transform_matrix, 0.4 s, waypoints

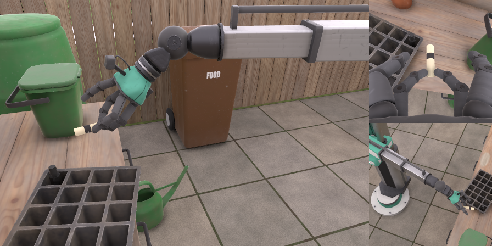R 249 996 145, 0 76 -65, 97 17 19, 103, tips 18 -44 147, 18 75 145, -18 13 145, -18 -13 145. Camera -356 969 471, 82 -25 -51, -29 -96 0
matrix: -0.259 0.966 -0.005 0.249 0.629 0.172 0.758 0.996 0.733 0.194 -0.652 0.145; gripper: 0.103; thumb: 0.018 -0.044 0.147; index: 0.018 0.075 0.145; middle: -0.018 0.013 0.145; ring: -0.018 -0.013 0.145

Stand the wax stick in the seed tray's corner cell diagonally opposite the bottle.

matrix: -0.767 0.641 -0.020 0.226 0.411 0.514 0.753 0.981 0.493 0.569 -0.658 0.144; thumb: 0.018 -0.045 0.146; middle: -0.018 -0.001 0.140; ring: -0.018 0.001 0.140
